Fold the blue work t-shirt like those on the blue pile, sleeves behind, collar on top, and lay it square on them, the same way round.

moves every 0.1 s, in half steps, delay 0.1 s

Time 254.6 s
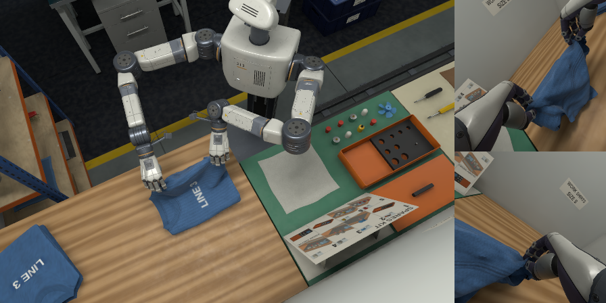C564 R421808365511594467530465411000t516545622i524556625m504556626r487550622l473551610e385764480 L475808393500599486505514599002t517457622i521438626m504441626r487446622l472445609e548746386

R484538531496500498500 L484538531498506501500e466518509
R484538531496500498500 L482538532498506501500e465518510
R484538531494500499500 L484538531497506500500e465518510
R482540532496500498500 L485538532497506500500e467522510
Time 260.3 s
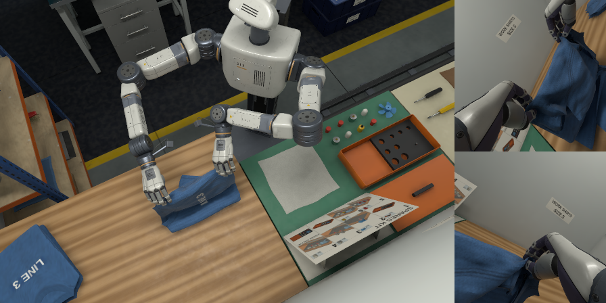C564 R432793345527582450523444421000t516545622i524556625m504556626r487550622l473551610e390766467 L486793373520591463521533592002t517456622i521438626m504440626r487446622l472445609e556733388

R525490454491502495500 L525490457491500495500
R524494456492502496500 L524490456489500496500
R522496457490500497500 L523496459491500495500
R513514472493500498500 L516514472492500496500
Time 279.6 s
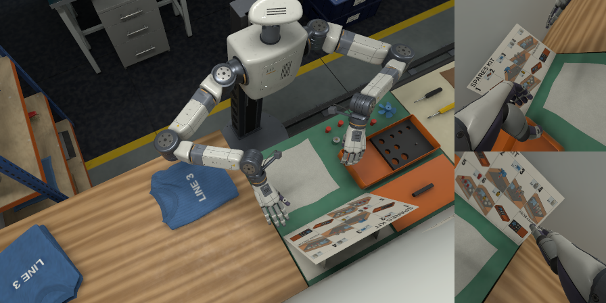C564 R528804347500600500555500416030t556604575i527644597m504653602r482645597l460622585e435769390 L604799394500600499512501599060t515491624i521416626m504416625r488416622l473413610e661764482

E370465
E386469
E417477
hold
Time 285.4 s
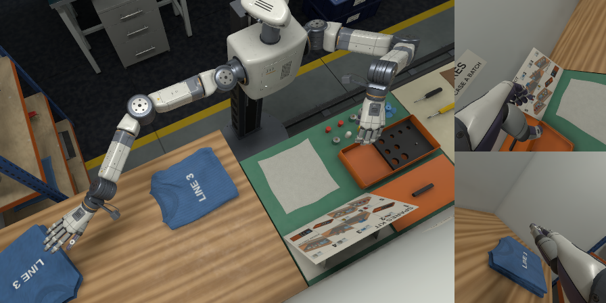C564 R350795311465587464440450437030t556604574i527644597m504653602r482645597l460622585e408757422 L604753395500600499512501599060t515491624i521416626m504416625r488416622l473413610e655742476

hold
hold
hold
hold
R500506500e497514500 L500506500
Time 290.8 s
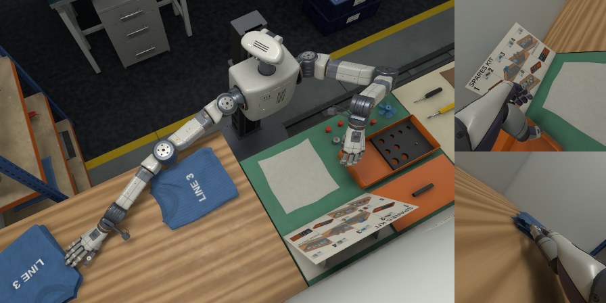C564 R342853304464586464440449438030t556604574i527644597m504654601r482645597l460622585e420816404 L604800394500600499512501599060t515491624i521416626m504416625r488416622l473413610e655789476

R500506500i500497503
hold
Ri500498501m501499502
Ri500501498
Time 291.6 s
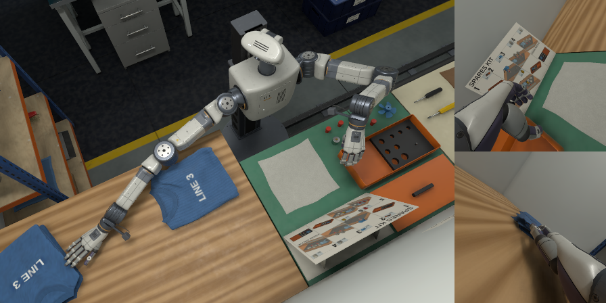C564 R341853304464586464440449439030t556604574i527643596m505655601r482645597l460622585e420816404 L604800395500600499512501599060t515491624i521416626m504416625r488416622l473413610e655789476

R500506500m500498503r500501499
R500506500m500498503
R500508500m500497504r500499501
R500508500m500496504r500500499
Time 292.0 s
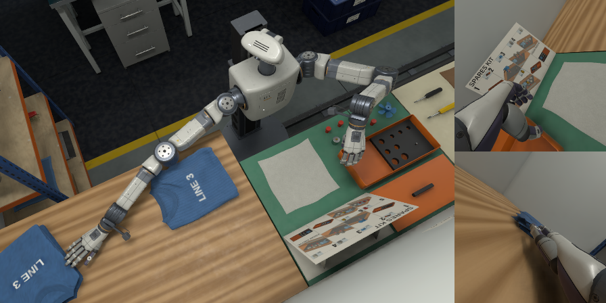C564 R341854304464586463440449439031t556604574i527644596m505655600r482646596l460622585e421817403 L604800395500600499512501599060t515491624i521416626m504416625r488416622l473413610e655789476

R501510502m500496505r500499500
Ri500498502r500499501
Rm499495506
Ri500498503m499494507
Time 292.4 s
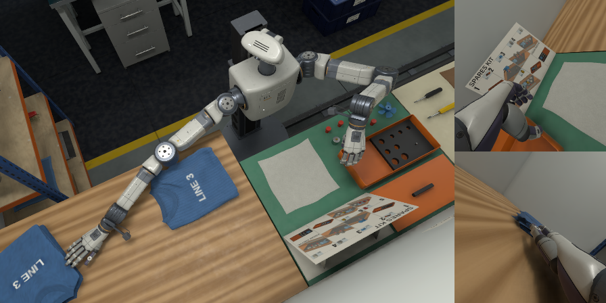C564 R341854304464586463440448439031t556604574i527645595m505656599r482646596l460622585e421817403 L604800395500600499512501599060t515491624i521416626m504416625r488416622l473413610e655789476

Ri500498503
Rm500495506r500499502
Ri500499502
R500510500m500494506r501500500
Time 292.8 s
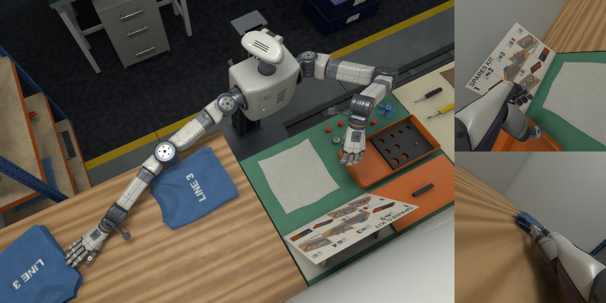C564 R341854304464585463440448439031t556604574i527644596m504655600r482646597l460622585e421817403 L604800395500600499512501599060t515491624i521416626m504416625r488416622l473413610e655789476

R502512499r500499500
R502514499m499494506r500496504
R503514500i500498502m499493507r500500499
R504514502i500499501r500501498
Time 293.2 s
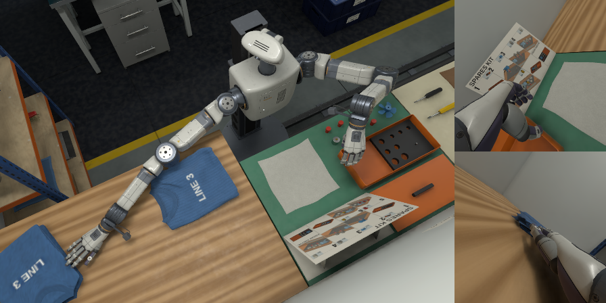C564 R341855304463585463441448439030t556604574i527644597m505654600r482644599l460622585e422818402 L605800395500600499512501599060t515491624i521416626m504416625r488416622l473413610e655789476

R505514504i500498502r500501497
R505514504i500499500m499493508r500501497
R505512504i500499500r500500497
R505512504i500499500
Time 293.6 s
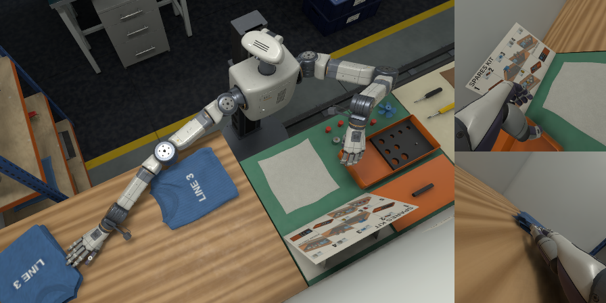C564 R341855304463585463441447439030t556604574i527643598m504655600r482644598l460622585e420817404 L604800395500600499512501599060t515491624i521416626m504416625r488416622l473413610e655789476

R506512505i500499499m499492509r500498499
R506510505i500500498r500499501
R506510505i500501497m500491510r500499502
Ri501501496r500499502
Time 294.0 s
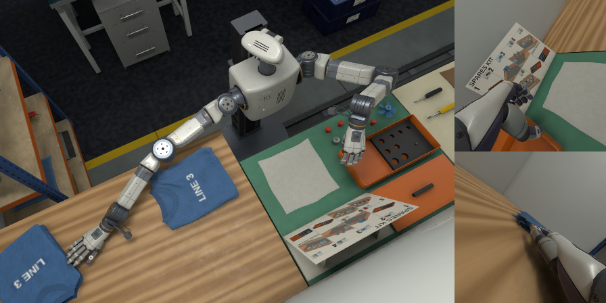C564 R342855305463585463441448439031t556604574i526643597m504655600r482644597l460622585e418816407 L604800395500600499512501599060t515491624i521416626m504416625r488416622l473413610e655789476

R505510504i501502496
R507508502i501502495r500501500
R505508504i500499500
Ri500498503r500500501
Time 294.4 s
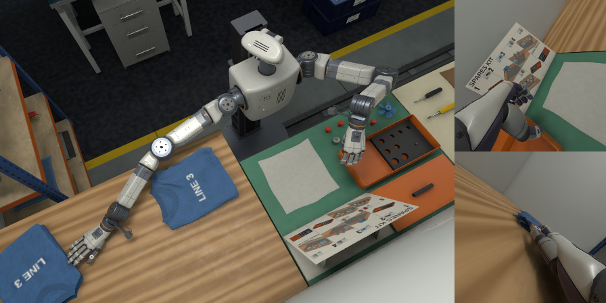C564 R343855306463585463440448439032t556604574i527646593m504656599r482644598l460622585e416815408 L604800395500600499512501599060t515491624i521416626m504416625r488416622l473413610e655789476

R504508502i500500502m500489511r500500501
Ri500499502m499489512r500501500
Ri500499502m499487512r500501499
Rm500486513r500501498
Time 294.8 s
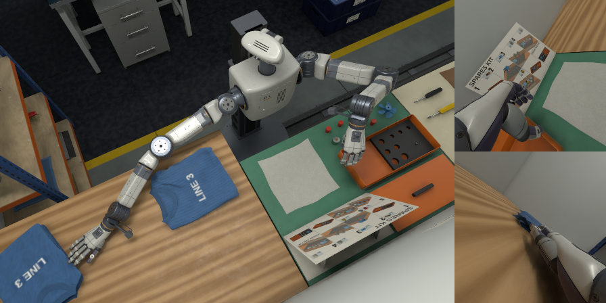C564 R343855306464586463440448439032t556604574i527645595m504656599r482645598l460622585e416814409 L604800395500600499512501599060t515491624i521416626m504416625r488416622l473413610e655789476

R503504500m500486514r500501499
R502496503i499499501m500487513
R502490506m500486513
R502484509m500487512r500503496
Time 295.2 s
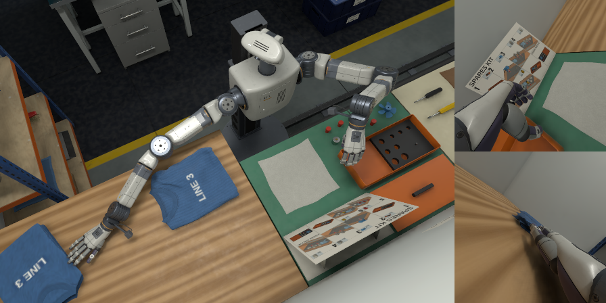C564 R343854306464586463440448439029t556604574i527643597m505653603r482645598l460622585e415813411 L604800395500600499512501599060t515491624i521416626m504416625r488416622l473413610e655789476

R500488517500502497500m499488511r500502498
R491498532500504497500m499492508
R483508545502506499500m499495505
R480512550502506499500m497495505r500499501
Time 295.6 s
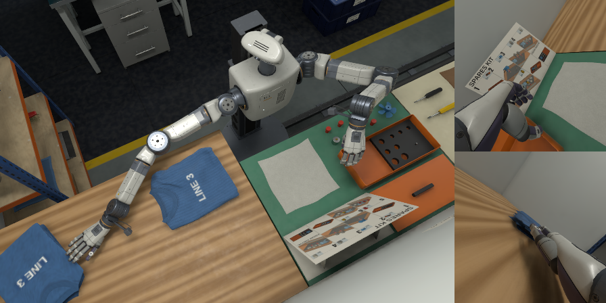C564 R343852309464586464440449439027t556604574i526643597m506648608r482647595l460622585e412810414 L604800394500600499512501599060t515491624i521416626m504416625r488416622l473413610e655789476

R481516544m496494506
R482518533500504497500m495494505r500498502
R482522523500506497500m495494506
R482524519m495494506
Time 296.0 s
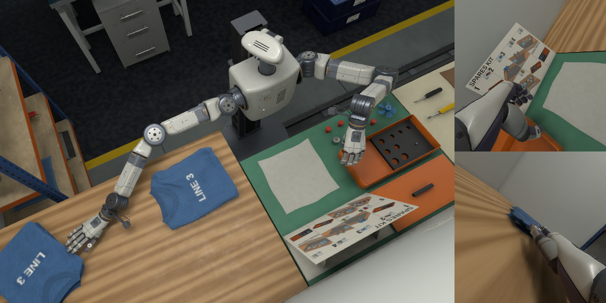C564 R339853317462585464439448441028t556604574i526643597m507651605r482645597l460622585e409805420 L605800395500600499512501599060t515491624i521416626m504416625r488416622l473413610e655789476

R482522513i501500500m494494506
R485518506i501499502m493493507
R487516500
R490514497504504495500i500498503m492491509
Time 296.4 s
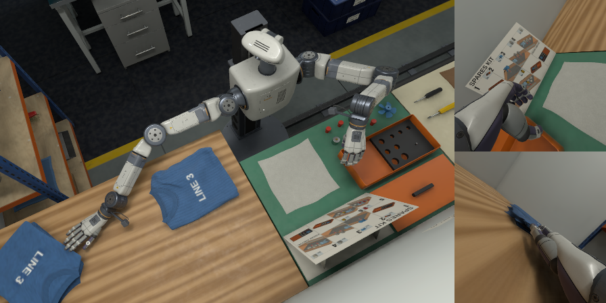C564 R336855319461585464439447442031t556604574i527646594m507654601r482645598l460622585e409806420 L605800395500600499512501599060t515491624i521416626m504416625r488416622l473413610e655789476

R492514496i501498502m492491509
R494514495i501497503
R492516493m493491508
R492516493i502498502
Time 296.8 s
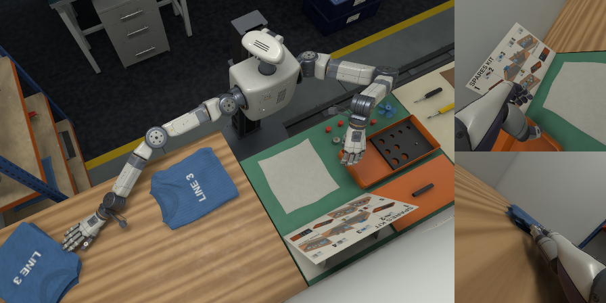C564 R334854318461585464438447442030t556604574i526644596m505653602r482645598l460622585e410808418 L605800395500600499512501599060t515491624i521416626m504416625r488416622l473413610e655789476

R495518494i502497503
R495518494i503498501
R495518494i503499500
R495518494i504499500m495493507
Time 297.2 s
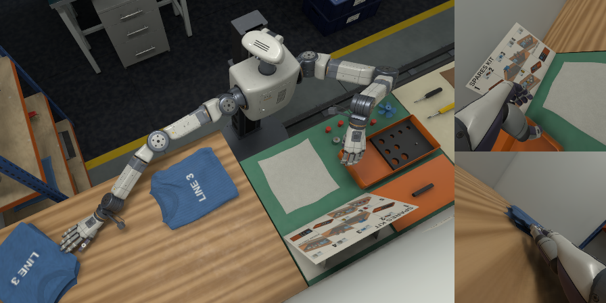C564 R332854317460584464438446443029t556604574i525643597m504652603r482645598l460622585e412811414 L605800395500600499512501599060t515491624i521416626m504416625r488416622l473413610e655789476

R497518492i504499500
R497518492i504499499
R497514490i505500498
R497514490i505500497e540524453
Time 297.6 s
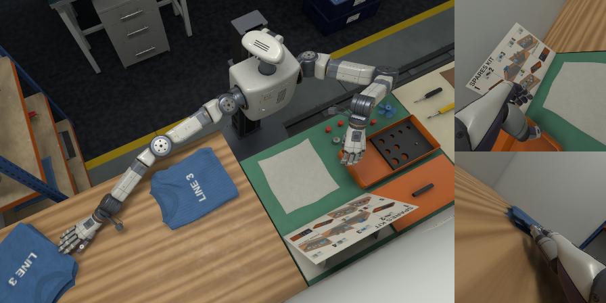C564 R331854315460584463438446443029t556604574i525644597m503652602r482645598l460622585e417816408 L605800395500600499512501599060t515491624i521416626m504416625r488416622l473413610e655789476

R501516494m496493507e538520457
R502514499i504501496e522510476
Ri502502495m499492509
Ri500501499m499491510
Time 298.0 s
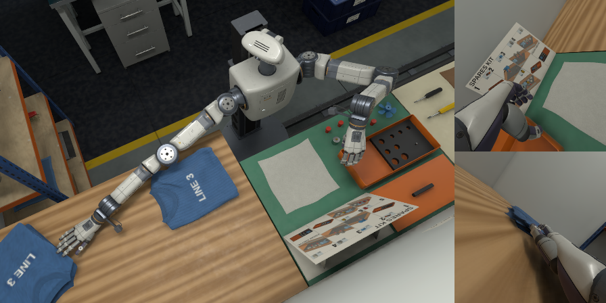C564 R330855314460584464438446443030t556604574i530645593m501654601r482645598l460622585e422819403 L605800395500600499512501599060t515491624i521416626m504416625r488416622l473413610e655789476

Ri497501501m500491510
Ri497500502
R504508499i497498504m501490511e488490511
R506508501i499497505e471478529
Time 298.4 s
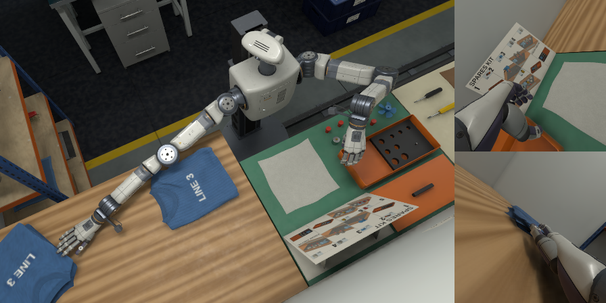C564 R330855314460584464438446443032t556604574i528647592m502655601r482645598l460622585e422819402 L605800395500600499512501599060t515491624i521416626m504416625r488416622l473413610e655789476

R508512504m502490510e463472540
R510516507m503491510
R512516506i499498502
R514514505i499497503m502491509
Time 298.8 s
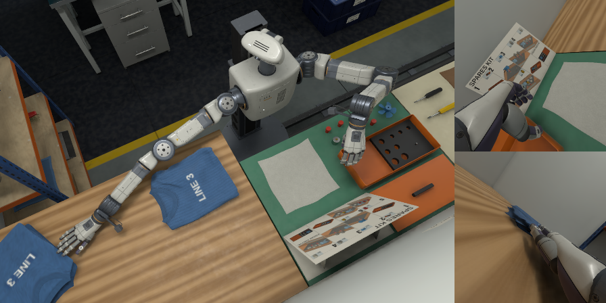C564 R331855315461585464438447443032t556604574i528646594m503655600r482645598l460622585e417816408 L605800395500600499512501599060t515491624i521416626m504416625r488416622l473413610e655789476

R516512505i499496504m502489512
R519512506i499496505m503490511
R522510509505498496500i499496505m503490511
R523510508
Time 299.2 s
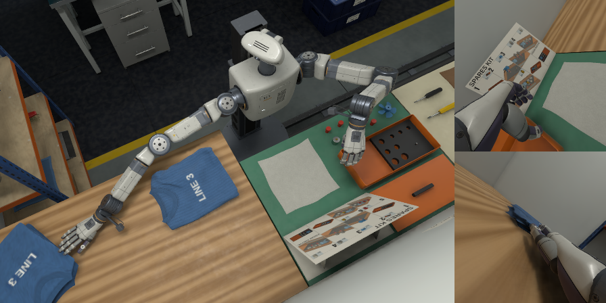C564 R332855316461585465437448443032t556604574i527646593m503656599r482645598l460622585e413812413 L604800395500600499512501599060t515491624i521416626m504416625r488416622l473413610e655789476

R525510507504498495500i499495506m503489511
R525510507504500495500i499494506
R525510507i499494507m504488512
R525512507506498495500m504486513
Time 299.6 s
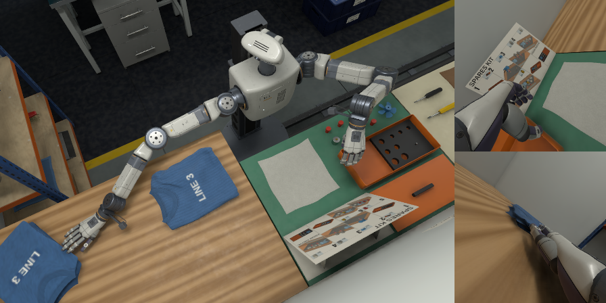C564 R336855318462586466436449442032t556604574i527646593m503655599r482645598l460622585e410809418 L604800395500600499512501599060t515491624i521416626m504416625r488416622l473413610e655789476

R522512506i499493508m504486513
R524512505i499494507
R525512507505498496500i499494507
R526514505i499493507m505486513
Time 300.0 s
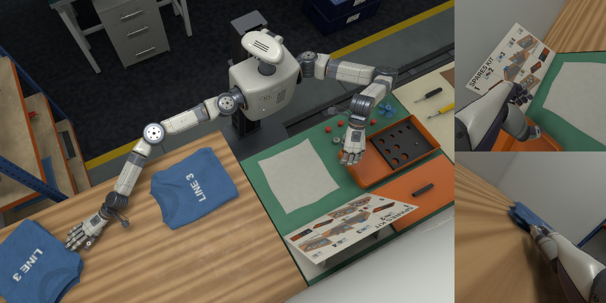C564 R339854320463587467436450442031t556604574i527645595m503654601r482645598l460622585e408807422 L604800395500600499512501599060t515491624i521416626m504416625r488416622l473413610e655789476

R526512505506498495500i499494507m505487513
R525512504m506487512
R522514503m506488512
R514514499m506487512
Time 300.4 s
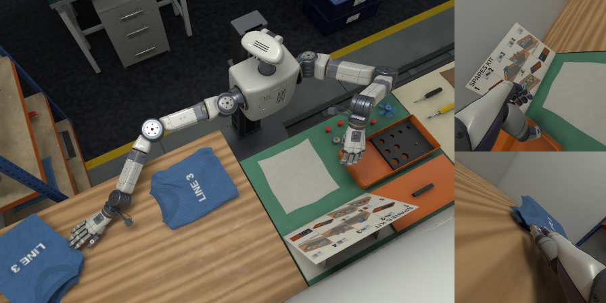C564 R342854322464587468435451442028t556604574i526642599m503652603r482645598l460622585e406805426 L604800395500600499512501599060t515491624i521416626m504416625r488416622l473413610e655789476

Ri499496504m506488511
Ri500503497m505490510
Ri501505495
Ri501505495m505490510
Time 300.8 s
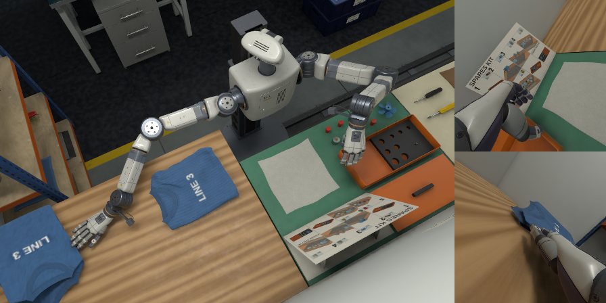C564 R344854322464587468435451442027t556604574i526639602m505652604r482645598l460622585e406805427 L604800395500600499512501599060t515491624i521416626m504416625r488416622l473413610e655789476

Rm504490510
Ri500502498m504489510
Ri500502498
Rm503490510
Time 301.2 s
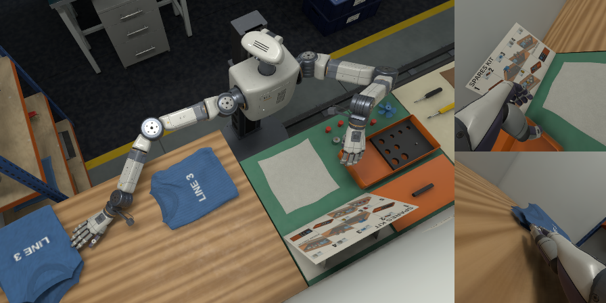C564 R343854322464587468435451442030t556604574i527644597m505653602r482645598l460622585e406805427 L604800395500600499512501599060t515491624i521416626m504416625r488416622l473413610e655789476

R506508498m503489510
R505506496
R505504496i500499501
R505502496
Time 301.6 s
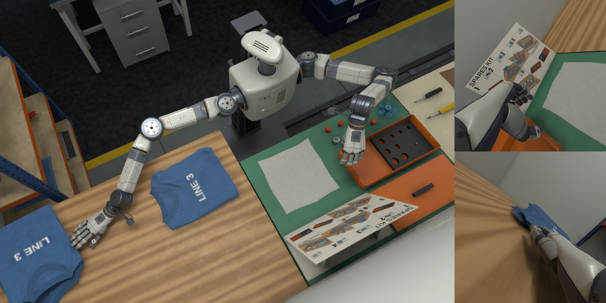C564 R344854322464588468435452441030t556604574i527645595m505653602r482645598l460622585e406804427 L604800395500600499512501599060t515491624i521416626m504416625r488416622l473413610e655789476

R505502496i500499501m503489510
R505500496
R503500498m502490509
R503500498503498498500
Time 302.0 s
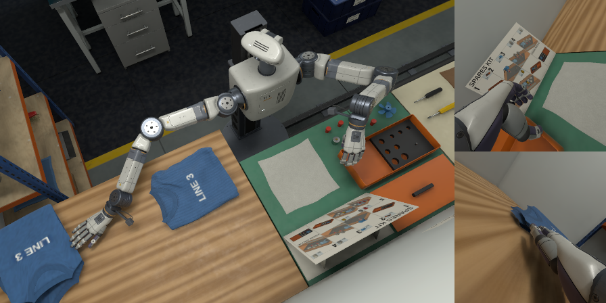C564 R344853322464588468435452441028t556604574i527644597m505650605r482645598l460622585e406804427 L604800395500600499512501599060t515491624i521416626m504416625r488416622l473413610e655789476

R503498498
R503498498m502492508
R503498498m502493507
R502498499m501494506
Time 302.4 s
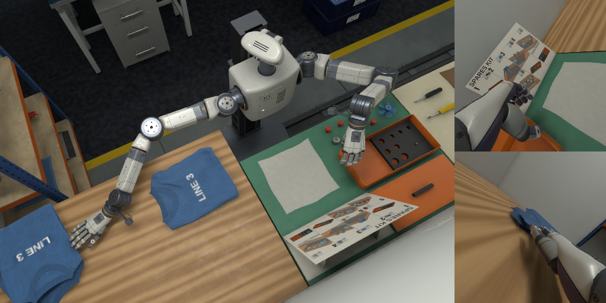C564 R344852321465588469435453441028t556604574i527644597m505649606r482645598l460622585e406804427 L604800395500600499512501599060t515491624i521416626m504416625r488416622l473413610e655789476

R502496499m501496504
R502494499m501497503
R503492500m500498503
R501490502m500498502
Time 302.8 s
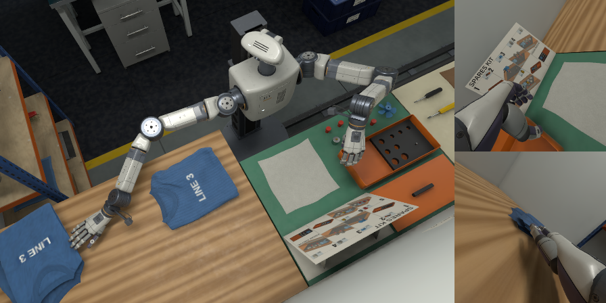C564 R344850321465588469435453440027t556604574i527644597m506648607r482645598l460622585e406804427 L604800395500600499512501599060t515491624i521416626m504416625r488416622l473413610e655789476

R500488500m500501499
R500488500m499502497
R500488500m499506494
R500488500m499505495
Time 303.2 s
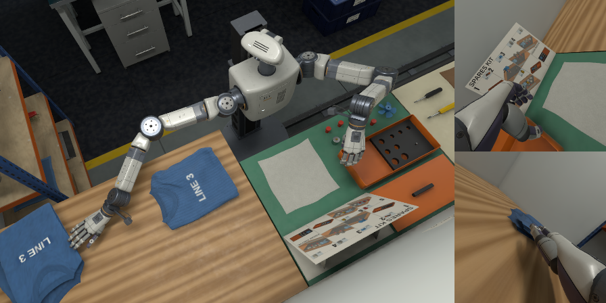C564 R344848321465589469435454440028t556604574i527644597m505649607r482645598l460622585e405803428 L604800394500600499512501599060t515491624i521416626m504416625r488416622l473413610e655789476

R500492500
Rm500502497
hold
hold
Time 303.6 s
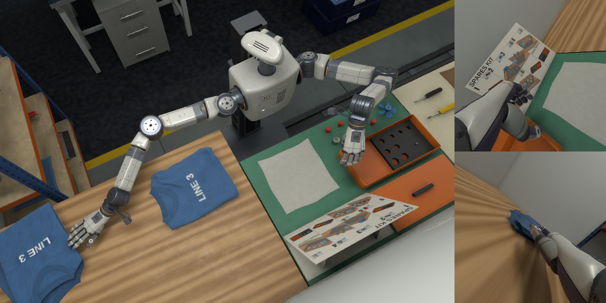C564 R344847321465589469435454440030t556604574i527644597m504654602r482645598l460622585e405803428 L604800394500600499512501599060t515491624i521416626m504416625r488416622l473413610e655789476

R496500518m500501498
R491502534498502501500
R487500547498504501500
R491502544
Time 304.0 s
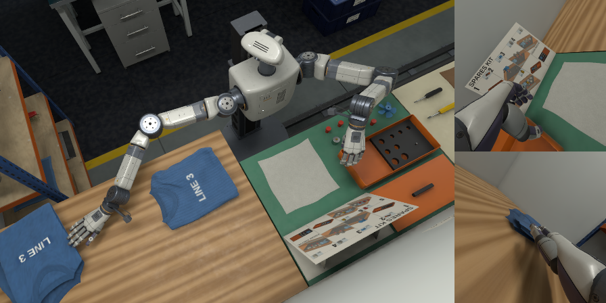C564 R343847324465588469435453440029t556604574i527644597m505651605r482645598l460622585e404802431 L604800394500600499512501599060t515491624i521416626m504416625r488416622l473413610e655789476

R491502544500502500500
R491504542498504501500e490496540
R489506536
R487512530
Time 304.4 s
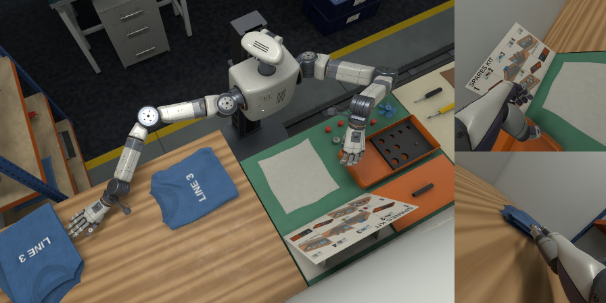C564 R341847333464588469434452442029t556604574i527644597m505651605r482645598l460622585e402799439 L604800394500600499512501599060t515491624i521416626m504416625r488416622l473413610e655789476

R485516526500502500500
R488518524498504501500
R488518524498504501500
R487516522498504501500
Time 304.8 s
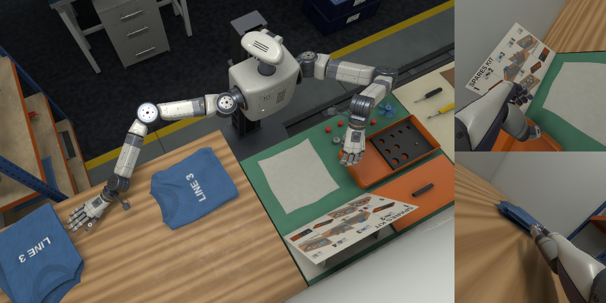C564 R339850339463587469433451444029t556604574i527644597m505651605r482645598l460622585e401800443 L604800394500600499512501599060t515491624i521416626m504416625r488416622l473413610e655789476

R489516516
R495516506
R496516501500500503500
R497516500
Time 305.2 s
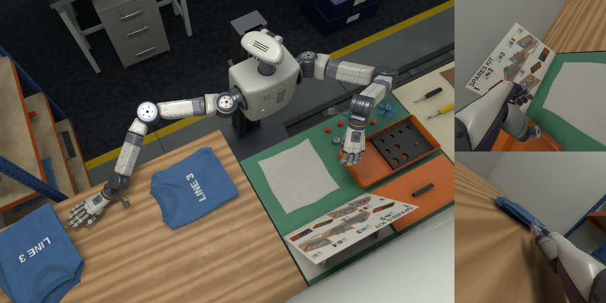C564 R336853342462587469432450446029t556604574i527644597m505651605r482645598l460622585e401801445 L604800394500600499512501599060t515491624i521416626m504416625r488416622l473413610e655789476

R497518500
R497516500
R492510496
R488504491
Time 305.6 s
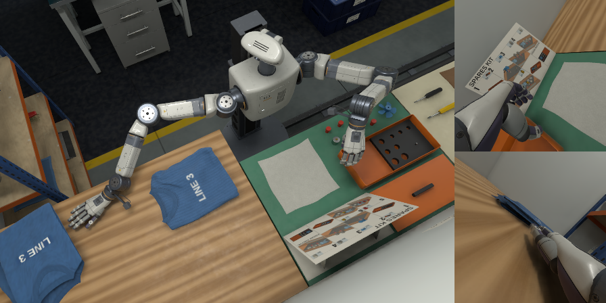C564 R336856342461586469433450446029t556604574i527644597m505651605r482645598l460622585e401802444 L604800394500600499512501599060t515491624i521416626m504416625r488416622l473413610e655789476

R486500491
R486500488498500501500
R486500488
R486500488
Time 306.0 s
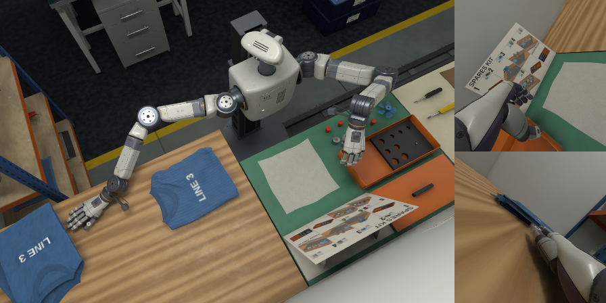C564 R333857340460586468433449446029t556604574i527644597m504651606r482645598l460622585e402803440 L604800394500600499512501599060t515491624i521416626m504416625r488416622l473413610e655789476

R487500490m500503496
R487500490
R487500490m500503495
R487500490m500504494
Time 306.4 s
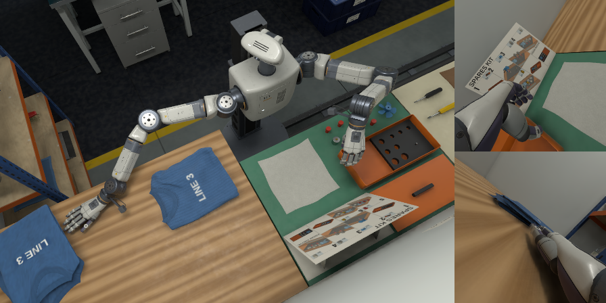C564 R331857338460586468433449446028t556604574i527644597m504651606r482645598l460622585e402804437 L604800394500600499512501599060t515491624i521416626m504416625r488416622l473413610e655789476

R487500490m500504494
R487500490m500504493
R489500488m500504493
R487500490m500504493
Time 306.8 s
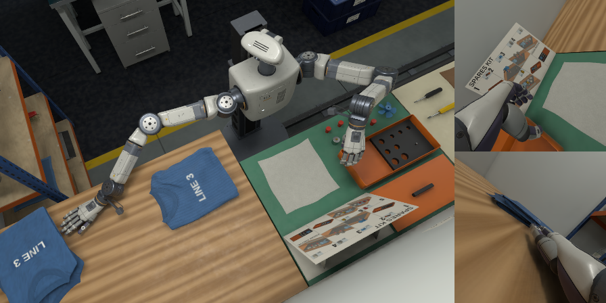C564 R328857335460586468433449446029t556604574i527644597m504652605r482645598l460622585e404805432 L604800394500600499512501599060t515491624i521416626m504416625r488416622l473413610e655789476

R487500490m500503493
R487500490m500504492
R487500490
R487500490m500504492
